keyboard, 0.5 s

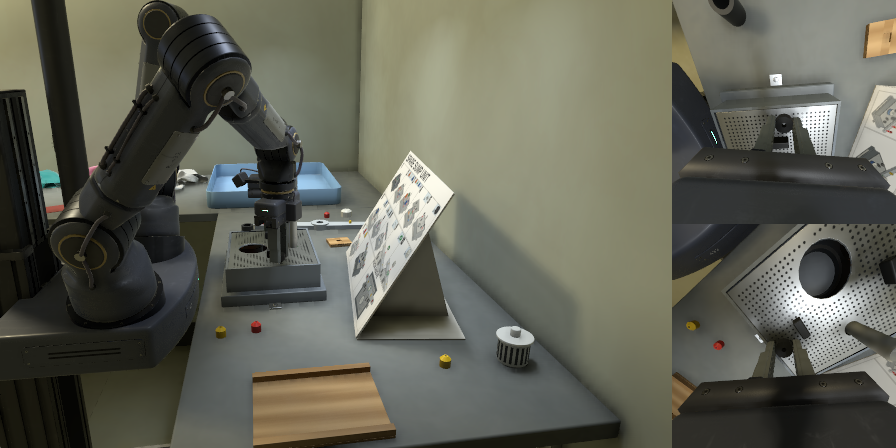R -112 358 930, -1 100 0, 34 0 94, 24. L -144 358 1118, 0 100 0, 100 0 1, 24. Base. Camera 451, 0 30 95, 100 -1 0

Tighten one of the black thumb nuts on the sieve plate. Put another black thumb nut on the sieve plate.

R> e60 x5 L> a1 w1 e60 x5
